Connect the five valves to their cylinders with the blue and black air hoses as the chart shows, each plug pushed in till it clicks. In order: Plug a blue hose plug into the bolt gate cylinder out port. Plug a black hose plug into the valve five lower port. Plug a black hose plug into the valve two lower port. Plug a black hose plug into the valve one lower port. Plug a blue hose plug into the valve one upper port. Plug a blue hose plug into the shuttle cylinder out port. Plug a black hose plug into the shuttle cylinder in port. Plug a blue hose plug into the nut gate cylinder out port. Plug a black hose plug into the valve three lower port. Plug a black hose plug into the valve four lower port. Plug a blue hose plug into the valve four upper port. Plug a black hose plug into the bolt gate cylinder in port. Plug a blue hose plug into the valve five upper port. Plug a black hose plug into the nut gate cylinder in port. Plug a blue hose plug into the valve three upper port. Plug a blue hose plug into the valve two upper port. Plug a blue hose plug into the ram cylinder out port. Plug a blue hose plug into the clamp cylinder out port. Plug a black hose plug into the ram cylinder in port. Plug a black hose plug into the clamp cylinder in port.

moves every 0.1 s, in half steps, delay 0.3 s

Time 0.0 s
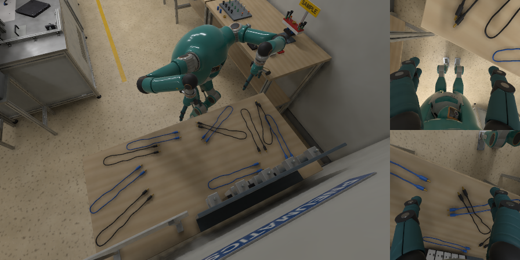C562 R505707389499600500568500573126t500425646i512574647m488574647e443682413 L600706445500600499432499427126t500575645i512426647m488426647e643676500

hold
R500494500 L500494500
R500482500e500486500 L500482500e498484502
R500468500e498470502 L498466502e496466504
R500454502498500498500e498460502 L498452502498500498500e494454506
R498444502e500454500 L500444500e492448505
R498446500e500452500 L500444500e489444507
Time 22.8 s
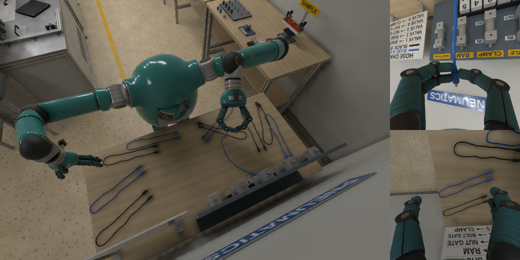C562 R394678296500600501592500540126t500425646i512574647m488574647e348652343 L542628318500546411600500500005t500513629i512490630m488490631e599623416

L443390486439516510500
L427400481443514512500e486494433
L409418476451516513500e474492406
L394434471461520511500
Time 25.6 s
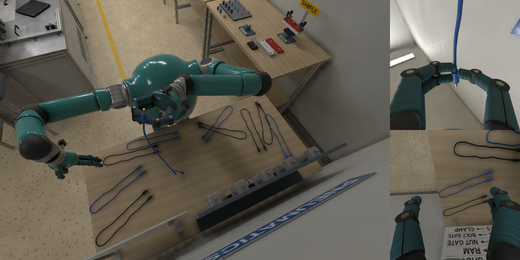C562 R394678295500600501592500540126t500425646i512574647m488574647e348652343 L477590302461461416591500458005t500513629i512490630m488490631e572626366

L500516502
L503520512504500498500
L509524521512500495500
L514526533525502488500
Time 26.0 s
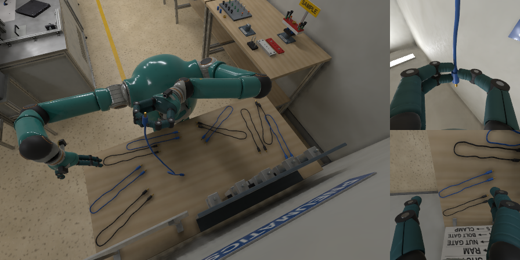C562 R394678295500600501592500540126t500425646i512574647m488574647e348652343 L477594302461461416591500458005t500513629i512490630m488490631e572628365

L517532541537504482500
L521544551546510477500
L524552558550516473500
L528558562548522471500
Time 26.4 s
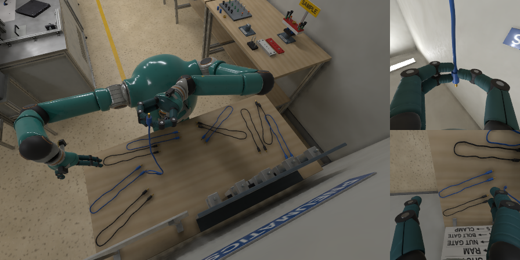C562 R394678295500600501592500540126t500425646i512574647m488574647e348652343 L478599306459471413591500457005t500513629i512490630m488490631e576625370

L528562564544526473500
L530572560542524475500
L535586554544518471500
L538600539544512467500
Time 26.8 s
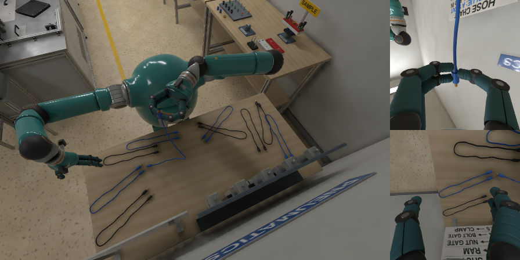C562 R394678296500600501592500540126t500425646i512574647m488574647e348652343 L484612320447514417584499446005t500513629i512490630m488490631e587616393

L539610515544506465500
L537612486544502465500e492510465
L537608462540500467500e479508449
L536606446536494468500e474510438
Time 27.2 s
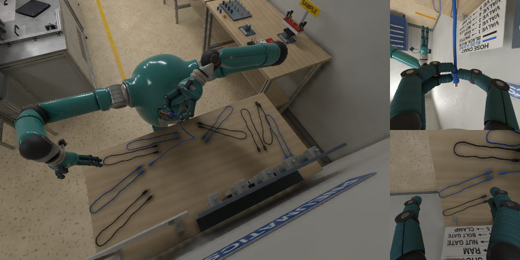C562 R394678296500600501592500540126t500425646i512574647m488574647e348652343 L490629330444545431577500437005t500513629i512491630m488490631e591618399

L534604438534486472500e468510434
L530594440534474476500e458502435
L526578446535462478500t500486491i500510494m500513492e444492436
L521564451537454478500
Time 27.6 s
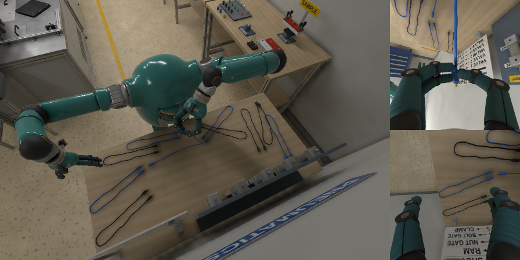C562 R394678295500600501592500540126t500425646i512574647m488574647e348652343 L499653324458575449578500437005t500513629i512491630m488490631e588621389

L519554455535448482500
L519550455533444488500
L521550453528442494500
L523550451522440497500e455514459
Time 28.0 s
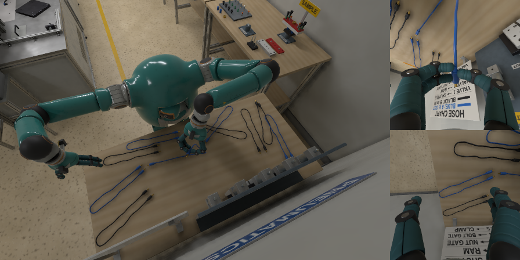C562 R394678296500600501592500540126t500425646i512574647m488574647e348652343 L506673311486593467593501463005t500513629i512491630m488490631e574620372

L525546448514440499500e458516463
L523538449508448499500e466518470
L521534455504462500500e476524472
L519524455500476500500e481518481
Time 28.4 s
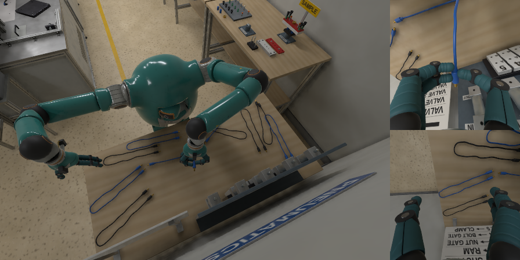C562 R394678295500600501592500540126t500425646i512574647m488574647e348652343 L511684301501599483600500506005t500513629i512491630m488490631e563623362

L521522451
L521526453500498500500
L519516459
L512510475
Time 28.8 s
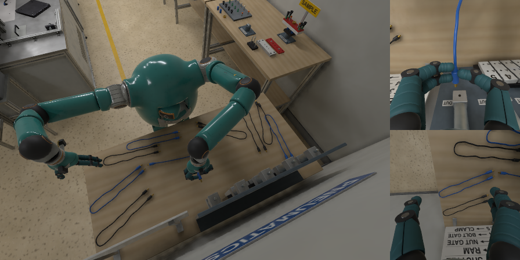C562 R394678295500600500592500540126t500425646i512574647m488574647e348652343 L515689292504599487595500530005t500513629i512491629m488490631e560627358

L505504490
L500500498
hold
hold
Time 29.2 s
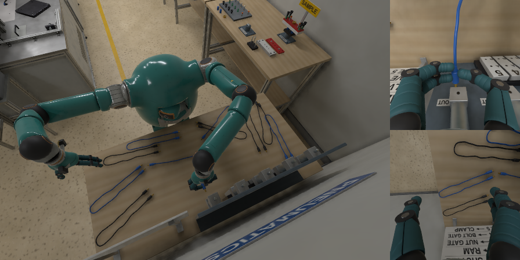C562 R394678295500600501592500540126t500425646i512574647m488574647e348652343 L519694284504599487595500531005t500513629i512491629m488490631e557632354

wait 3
L504500494502498500500
L509502491504498500500
L511502489504498502500
L511502489504498502500
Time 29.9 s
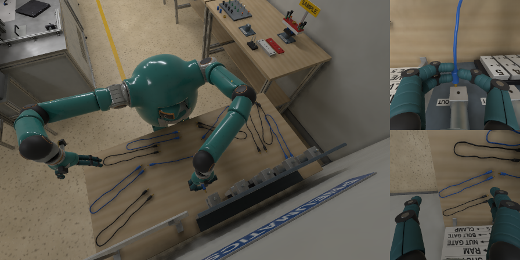C562 R394678296500600501592500540126t500425646i512574647m488574647e348652343 L519694284504599487595500531005t500513629i512491629m488490631e557632354

L507502492
hold
hold
hold
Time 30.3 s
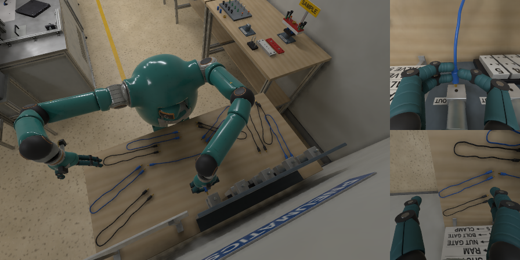C562 R394678295500600501592500540126t500425646i512574647m488574647e348652343 L521694281503599490595500533005t500513629i512491629m488490631e555634353

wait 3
L500496498
L502494496
L502492494
L503494492
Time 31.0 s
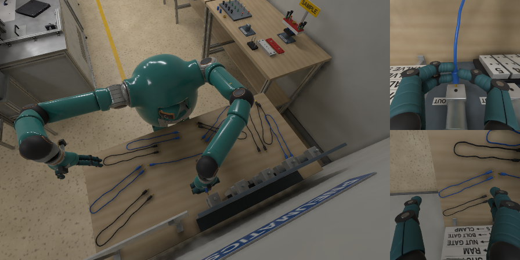C562 R394678295500600501592500540126t500425646i512574647m488574647e348652343 L521694281503599490595500533005t500513629i512491629m488490631e555634353

L503500492
L505506492
L505506492
L503504492
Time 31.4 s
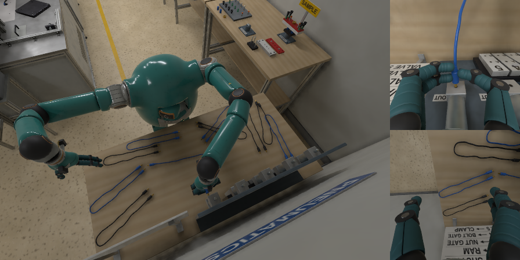C562 R394678295500600501592500540126t500425646i512574647m488574647e348652343 L522693280503599490595500533005t500513629i512491629m488490631e554635352

L503500492
L505496490
L505496488
L507496486
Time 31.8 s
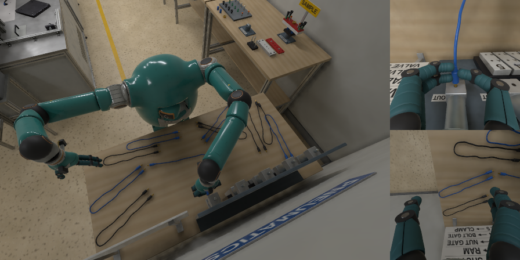C562 R394678295500600501592500540126t500425646i512574647m488574647e348652343 L522694278503599490595500533005t500513629i512491629m488490631e553636351

L507498486
L507498484
L509498483
L509498481
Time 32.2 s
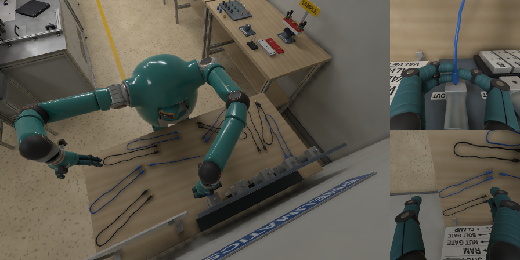C562 R394678296500600501592500540126t500425646i512574647m488574647e348652343 L523693277503600491595500532005t500513630i512491629m488490631e552637351

L509498481
L512498477
L500502498500500500500
L500500500498500500500
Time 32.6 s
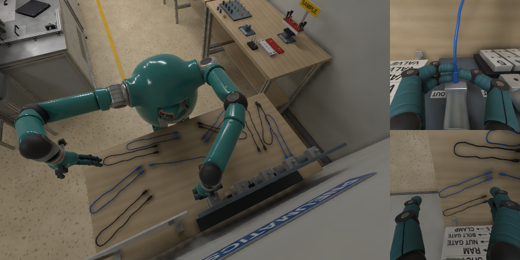C562 R394678296500600500592500540126t500425646i512574647m488574647e348652343 L524693275503600491595500532005t500513630i512491629m488490631e550638349

hold
hold
hold
L500500498
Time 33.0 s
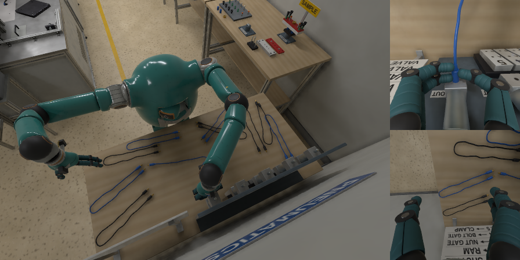C562 R395678295500600501592500540126t500425646i512574647m488574647e348652343 L524693275503600491595500532005t500513630i512491629m488490631e551638350

L500498500
L500500502
L498500504
hold
hold
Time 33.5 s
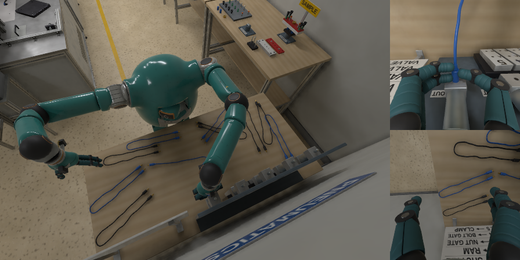C562 R394678296500600501592500540126t500425646i512574647m488574647e348652343 L524693275503599491595500532005t500513630i512491629m488490631e551638350

L500500502t500485490m500514492
L500500500t500488492i500507496m500510494
L500498500t500498496i500499499m500501497
L498494502t500507500i500490501m500492499
L495476508t500509500i500488501m500490499
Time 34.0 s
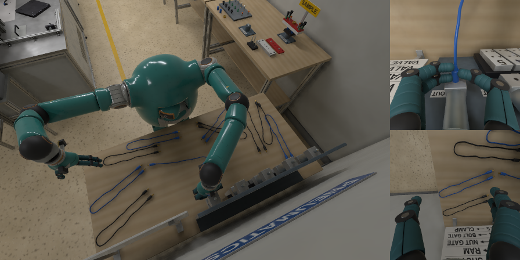C562 R394678295500600501592500540126t500425646i512574647m488574647e348652343 L524693275503599490595500532005t500513630i512491629m488490631e551638350

L495460516t500509502m500490501
L496460528500510500500t500505501m500495501
L497472540500524500500t500501500i500499500
L501484552500540500500e550472531
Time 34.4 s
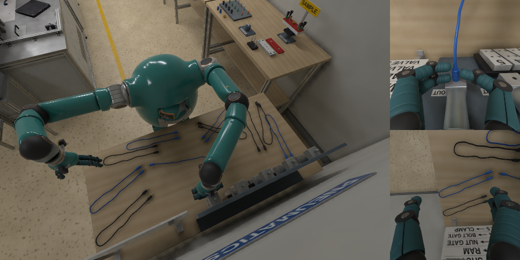C562 R394678295500600501592500540126t500425646i512574647m488574647e348652343 L523691276503599491595500532017t500518629i512483630m488484630e551637350

L504492558500554500500
L506496563500564500500
L506502561500568500500
L504506558500568500500
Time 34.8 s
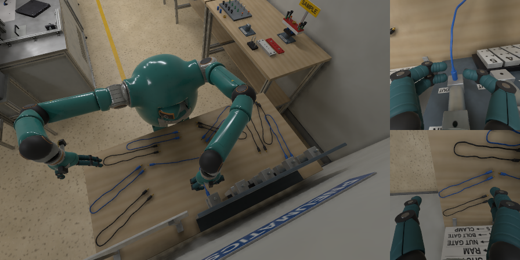C562 R394678295500600501592500540126t500425646i512574647m488574647e348652343 L523685284502599490599500516026t500522630i512479630m488479631e558631355

L504510554500568502500e548506531
L505514550500568502500
L505520548500570500500
L505528546500570500500
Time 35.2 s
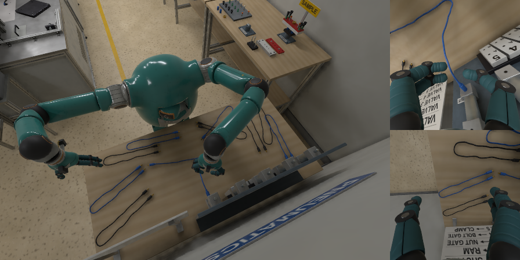C562 R394678296500600501592500540126t500425646i512574647m488574647e348652343 L524685297497599489595499467025t500522630i512479630m488479631e571631363

L505526544500570500500e533522518
L505526544500570502500e529520518
L503526546502568502500e527520518
L503524548500568502500
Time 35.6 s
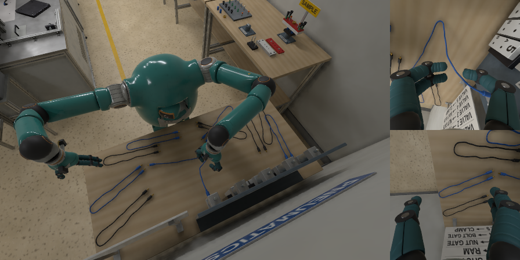C562 R394678296500600501592500540126t500425646i512574647m488574647e348652344 L525689308491599491566499425025t500522630i512479630m488479631e580634368

L505532550500570500500
L505530550500568500500
L505530552502564500500e521520515
L505528550502556500500e519514517
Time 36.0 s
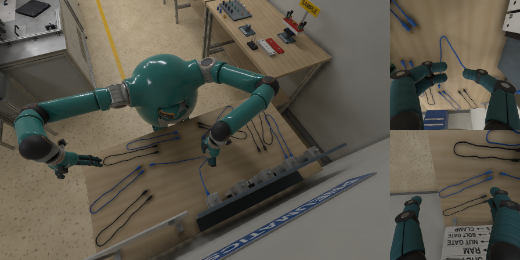C562 R394678296500600501592500540126t500425646i512574647m488574647e348652343 L525695319487599498514499401025t500522630i512479630m488479631e588640373

L505526546502544502500
L503524544500526502500
L503526542500510500500
L502514526
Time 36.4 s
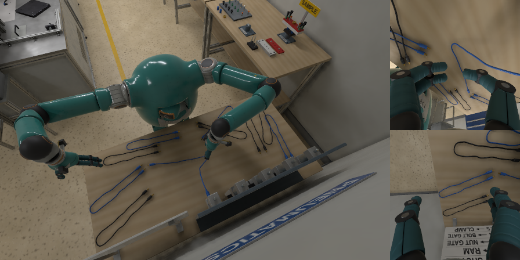C562 R394678295500600501592500540126t500425646i512574647m488574647e348652344 L526702330487599504470500405025t500522630i512479630m488479631e592644377

hold
L500502500502500500500
hold
L500500500
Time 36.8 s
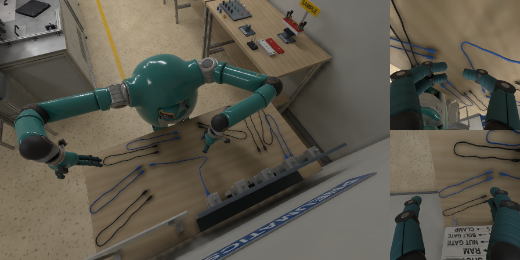C562 R394678296500600501592500540126t500425646i512574647m488574647e348652344 L527706337487599504462499407025t500522630i512479630m488479631e594646380

B499500500
B492502500
B480505500
B466508500
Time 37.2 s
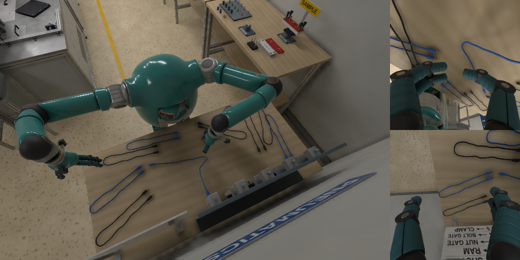C562 R394678295500600501592500540126t500425646i512574647m488574647e348652344 L527706337487599505462500407025t500522630i512479630m488479631e594646380

B454510500
B446512500
B441514500
B441514501
